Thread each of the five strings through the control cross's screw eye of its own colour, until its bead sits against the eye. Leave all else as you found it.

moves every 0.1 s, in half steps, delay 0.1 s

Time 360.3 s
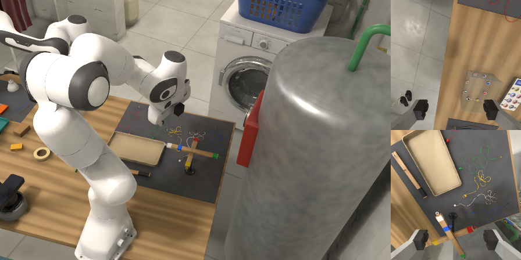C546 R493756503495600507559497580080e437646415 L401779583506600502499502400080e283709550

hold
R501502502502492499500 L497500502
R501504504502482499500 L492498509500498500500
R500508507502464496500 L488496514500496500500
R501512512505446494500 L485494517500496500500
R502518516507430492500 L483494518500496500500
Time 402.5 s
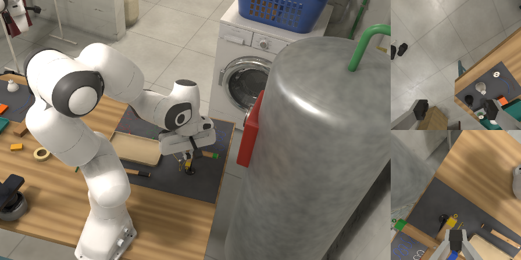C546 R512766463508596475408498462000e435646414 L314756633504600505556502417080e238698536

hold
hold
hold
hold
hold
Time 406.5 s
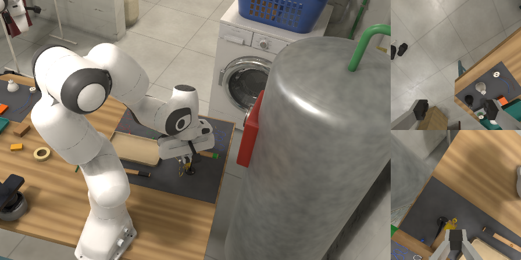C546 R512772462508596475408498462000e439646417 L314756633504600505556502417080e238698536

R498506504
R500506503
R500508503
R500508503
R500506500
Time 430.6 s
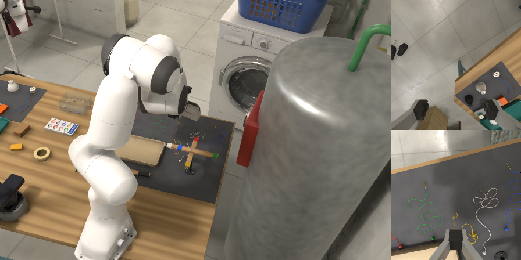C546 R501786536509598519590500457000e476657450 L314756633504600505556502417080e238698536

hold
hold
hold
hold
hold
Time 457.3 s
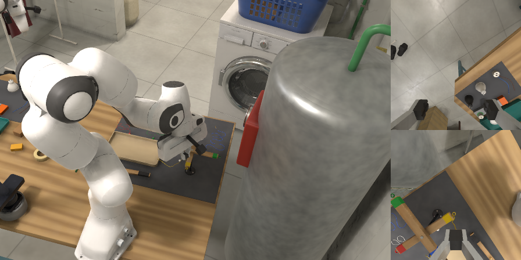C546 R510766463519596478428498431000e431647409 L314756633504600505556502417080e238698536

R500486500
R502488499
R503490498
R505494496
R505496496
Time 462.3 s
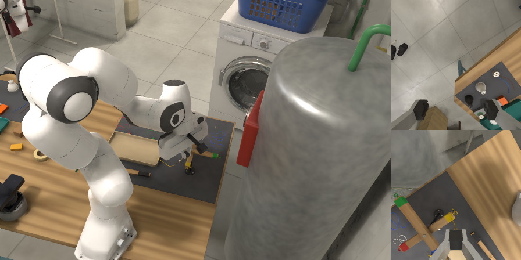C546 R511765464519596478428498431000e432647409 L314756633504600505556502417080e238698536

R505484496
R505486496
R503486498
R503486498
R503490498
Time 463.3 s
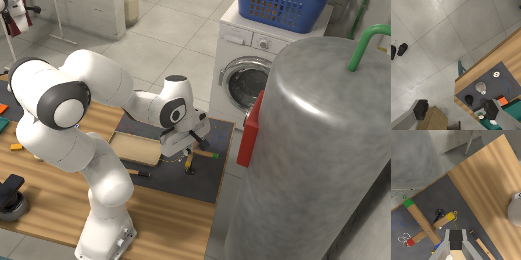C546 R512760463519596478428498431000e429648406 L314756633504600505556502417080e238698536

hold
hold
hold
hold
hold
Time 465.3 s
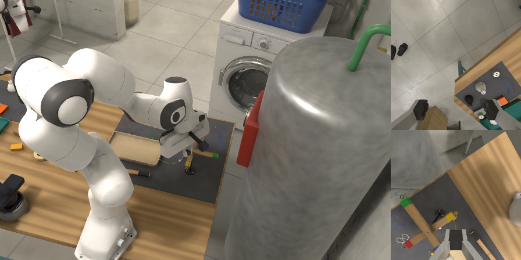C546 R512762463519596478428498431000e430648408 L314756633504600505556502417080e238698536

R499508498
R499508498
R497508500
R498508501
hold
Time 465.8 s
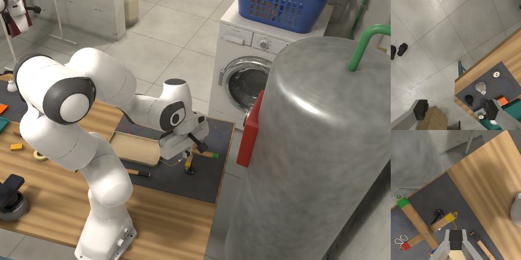C546 R512765463519596478428498431000e431647410 L314756633504600505556502417080e238698536

R500502500
hold
hold
hold
hold
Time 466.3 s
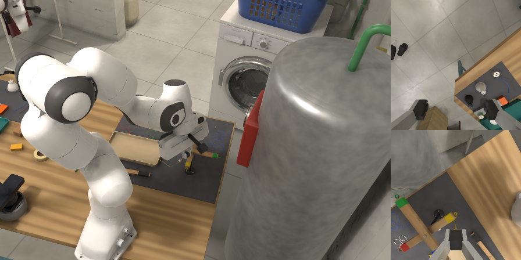C546 R512765463519596478428498431000e431647410 L314756633504600505556502417080e238698536

hold
hold
R500502500
R500506500
R498510501
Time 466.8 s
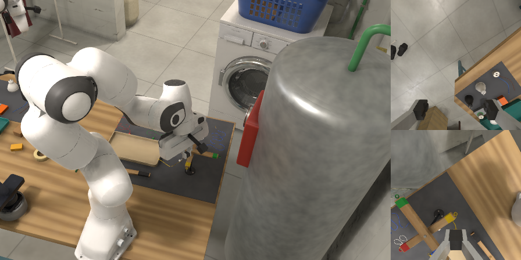C546 R512766464519596478428498431000e432647410 L314756633504600505556502417080e238698536

R497514502
R497514502
R498514501
R498514501
R498516501
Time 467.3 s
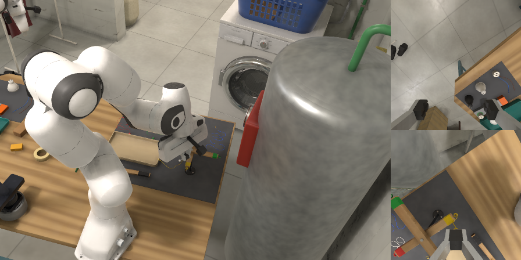C546 R511769464519596478428498431000e435646413 L314756633504600505556502417080e238698536

R498516501
R498514501
R498514504
R498516504
R498516501
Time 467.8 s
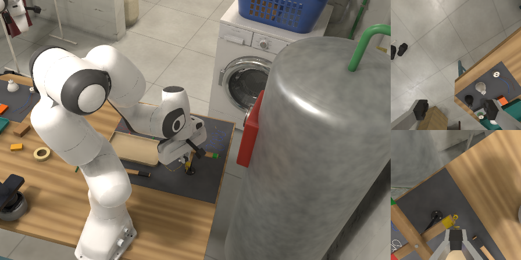C546 R510774465519596478428498431000e439646416 L314756633504600505556502417080e238698536

R498514501
R497512502
R496512505
R495512506
R494510505
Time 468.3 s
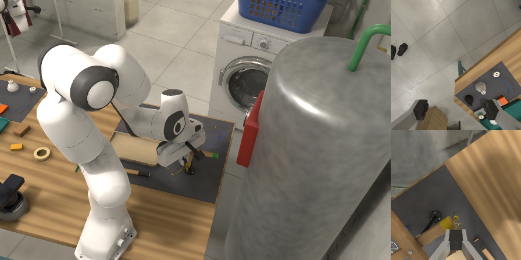C546 R509777466519596478428498431000e443645419 L314756633504600505556502417080e238698536

R495508504
hold
R500502500
hold
hold
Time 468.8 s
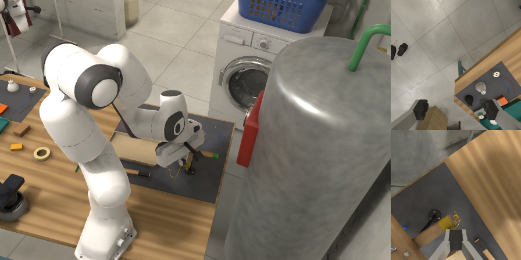C546 R509779466519596478428498431000e444645420 L314756633504600505556502417080e238698536

hold
hold
hold
hold
hold
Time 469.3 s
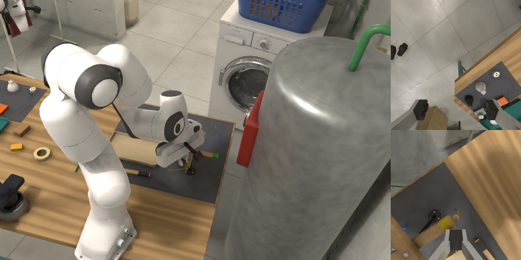C546 R509779466519596478428498431000e444645420 L314756633504600505556502417080e238698536

hold
hold
hold
hold
hold
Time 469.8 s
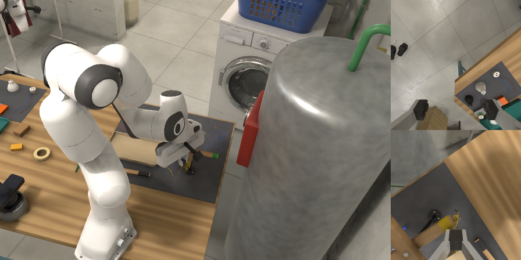C546 R509779466519596478428498431000e444645420 L314756633504600505556502417080e238698536

hold
hold
hold
hold
hold
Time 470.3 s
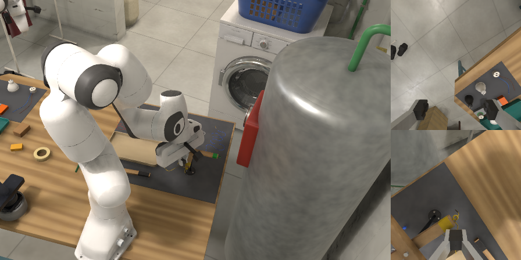C546 R509779466519596478428498431000e444645420 L314756633504600505556502417080e238698536

hold
hold
hold
hold
hold
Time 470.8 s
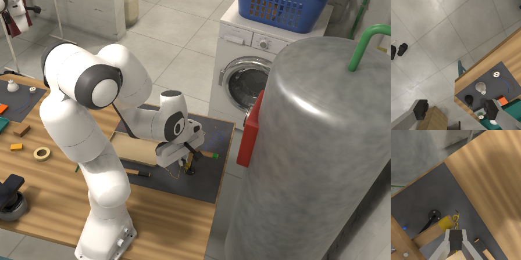C546 R509779466519596478428498431000e444645420 L314756633504600505556502417080e238698536

hold
hold
hold
hold
hold
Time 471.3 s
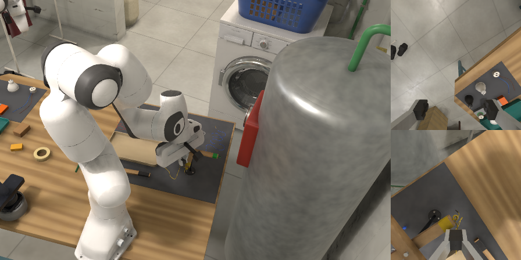C546 R509779466519596478428498431000e444645420 L314756633504600505556502417080e238698536

hold
hold
hold
hold
hold
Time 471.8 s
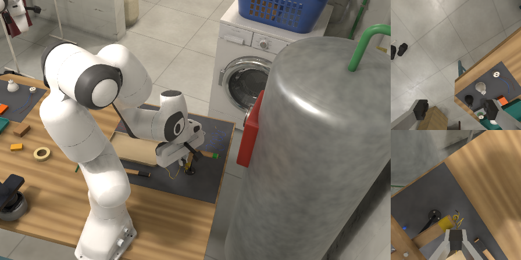C546 R509779466519596478428498431000e444645420 L314756633504600505556502417080e238698536

hold
hold
hold
hold
hold
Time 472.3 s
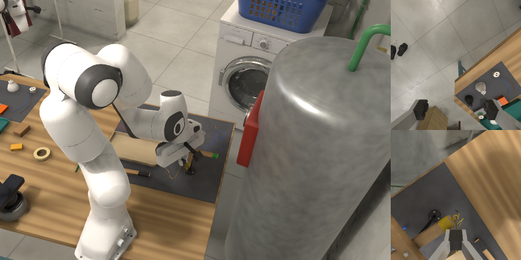C546 R509779466519596478428498431000e444645420 L314756633504600505556502417080e238698536

hold
hold
hold
hold
hold
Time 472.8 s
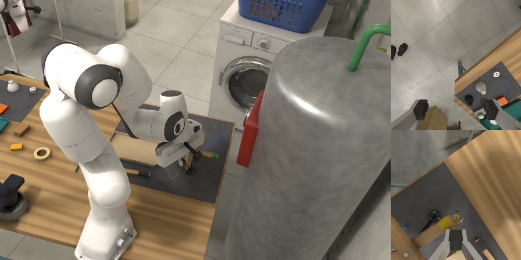C546 R509779466519596478428498431000e444645420 L314756633504600505556502417080e238698536

hold
hold
hold
hold
hold
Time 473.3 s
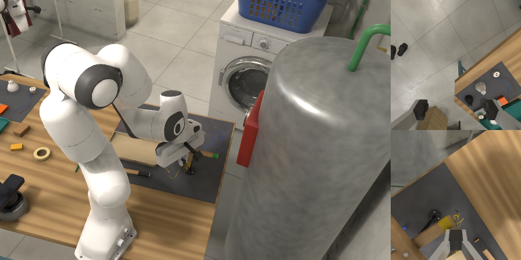C546 R509779466519596478428498431000e444645420 L314756633504600505556502417080e238698536

hold
R500500500500500500513
hold
hold
hold
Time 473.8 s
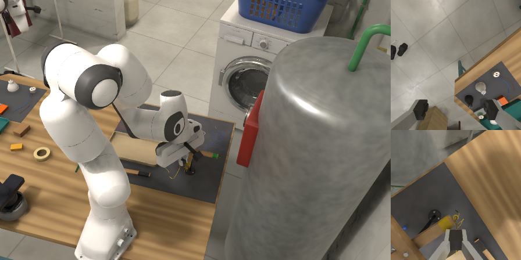C546 R509779466519596478428498431000e444645420 L314756633504600505556502417080e238698536

hold
hold
hold
hold
hold
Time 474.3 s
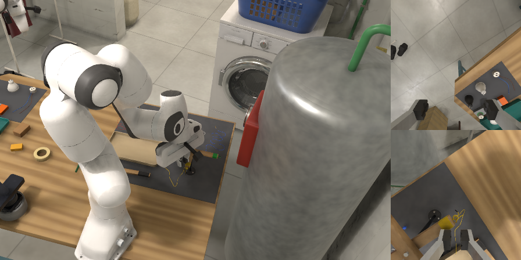C546 R509779466519596478428498431013e444645420 L314756633504600505556502417080e238698536

hold
hold
hold
R500496500501500502500
R500492500502502503500
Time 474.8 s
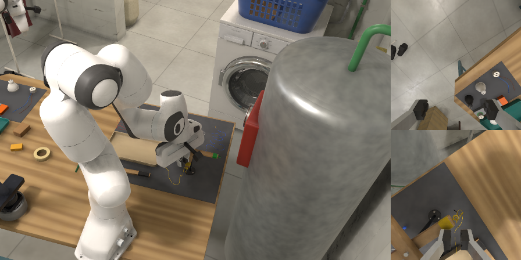C546 R509778466518596478428498431013e444645420 L314756633504600505556502417080e238698536

R504488495512508509500
R507486490522514516500
R512490483536524528500
R514496479547532535500
R515504476549534535500
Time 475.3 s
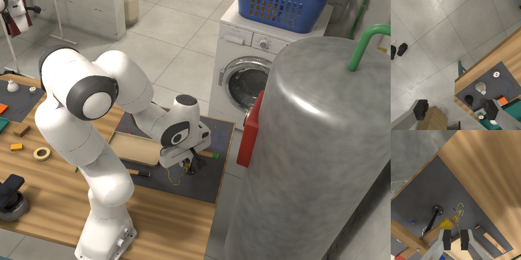C546 R511776463497600503417499444013e445645411 L314756633504600505556502417080e238698536

R513506477547530532500
R511512482540522522500
R510516487530516510500
R507514490520510503500
R505510494510506500500
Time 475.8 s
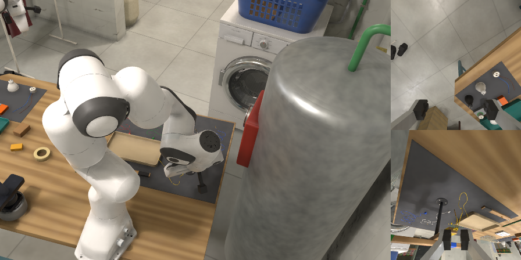C546 R514779458483591538408499460013e454646405 L314756633504600505556502417080e238698536

hold
R500502500
R500500500
hold
hold
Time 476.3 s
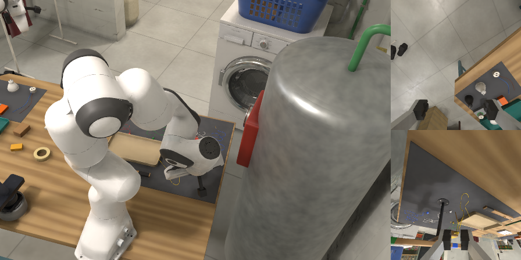C546 R514780458484591539408500461013e455646406 L314756633504600505556502417080e238698536

hold
R500508503504500502500
R499516506510500503500
R498526507514500505500
R497532510516500508500
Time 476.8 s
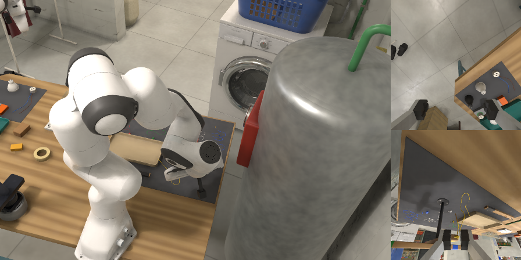C546 R514783459482588544408500461013e460646410 L314756633504600505556502417080e238698536

R495532514512500506500
R495522516507500502500
R493514518504500502500
R494512515
R496508511500500500500
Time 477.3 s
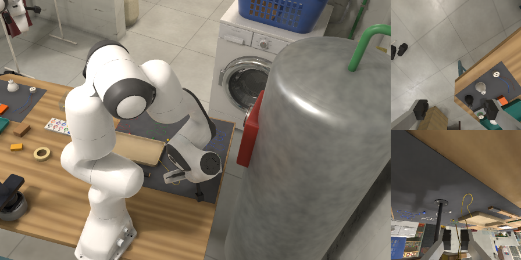C546 R513789463479584550408500461013e466647422 L314756633504600505556502417080e238698536

R498504507
hold
hold
hold
R500500500500500500496
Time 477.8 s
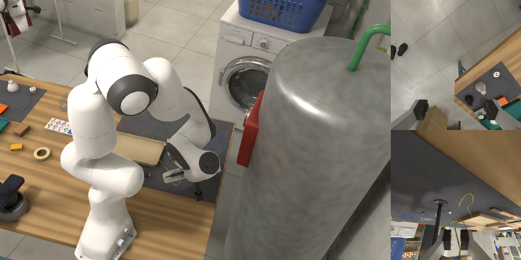C546 R512789464479584550408500461013e466647423 L314756633504600505556502417080e238698536

hold
hold
R500500500500500500497
hold
R500500500500500500497
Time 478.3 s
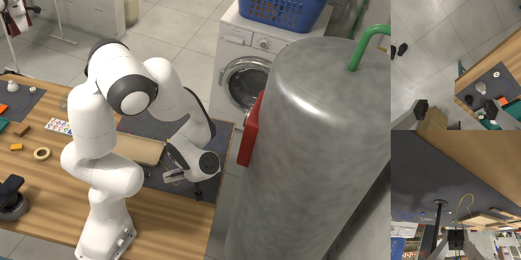C546 R512790464479584550408500461002e467647423 L314756633504600505556502417080e238698536

hold
hold
hold
hold
R502498496
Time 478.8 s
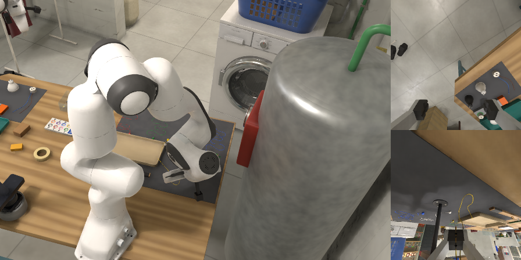C546 R512790464479584550408500461001e467647423 L314756633504600505556502417080e238698536

R504496489
R507488480
R508478474
R504466472496502505500
R495458471493502510500
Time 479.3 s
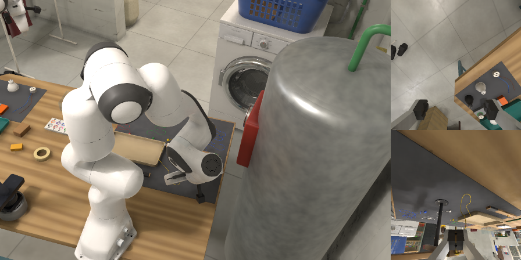C546 R514785458478584549408498462001e463646412 L314756633504600505556502417080e238698536

R481454469486502518500
R466454468478502527500
R456452466473504531500
R452448461470506530500
R458438459469506526500e419512479
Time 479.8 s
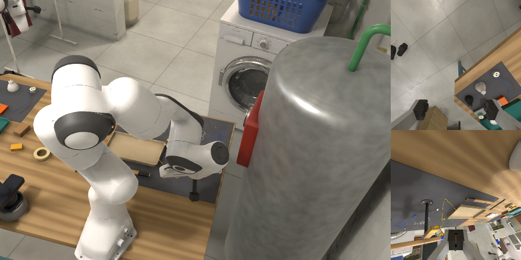C546 R505771449460585533410469470001e444647397 L314756633504600505556502417080e238698536

R466426458467506520500e414516483
R472418456467508515500e415522484
R474414457470508513500
R476414458470508513500
R477412460467508513500
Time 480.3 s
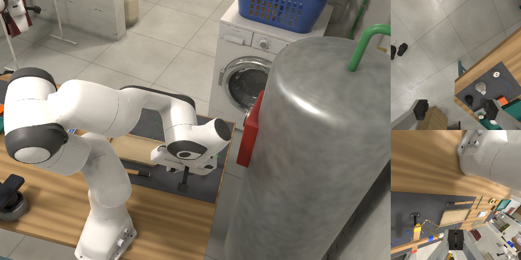C546 R497749436450586511413451491001e421654392 L314756633504600505556502417080e238698536

R476408458467508513500
R476404455467508513500
R476406455467508510500
R476412458470506503500e470512513
R477414460472508489500e449528509
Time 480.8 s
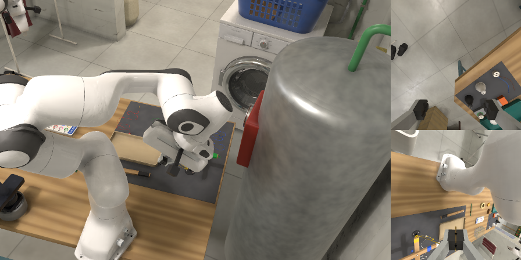C546 R490724423446584490416448515001e409659393 L314756633504600505556502417080e238698536

R481416462473508475500e436544501
R482424463479506469500
R482432466485504471500
R484442469493502480500
R485448471
